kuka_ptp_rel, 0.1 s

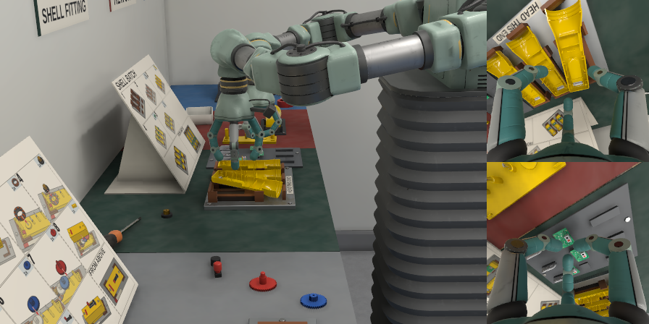R joints 74 49 -84 98 -134 103 77, 501 -288 48, 0 0 -100, -50 87 0, 20, tips 0 -18 133, 16 9 133, -15 9 133. L joints 79 15 -82 82 -140 115 118, 542 42 94, 0 0 -100, -1 100 0, 70, tips 0 43 147, 37 -22 147, -38 -21 147. Torso joints 358. Base. Camera 457 1388 519, 5 -95 -31, -100 -4 -3

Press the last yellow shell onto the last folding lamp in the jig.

R: GRIP(19.6)
L: PTP_REL {A1 -0.52, A2 0.82, A3 0.51, A4 1.08, A5 0.24, A6 -0.97, A7 -0.85}
L: GRIP(70.5)
